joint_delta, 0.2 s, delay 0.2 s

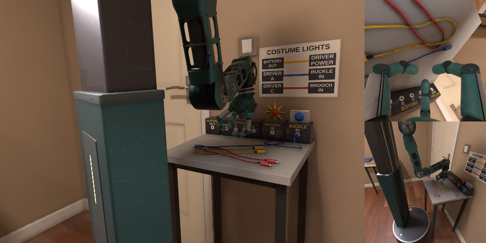R joints -24 6 107 -9 -113 -87, 359 193 64, -16 50 -85, -26 81 53, 32, tips 0 -24 136, 21 12 136, -21 12 137. Torso joints 731. Base. Camera -265 -487 273, 52 84 -18, 84 -54 -5

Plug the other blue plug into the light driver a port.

R310502482434540368499t500499501i500500500m500500500
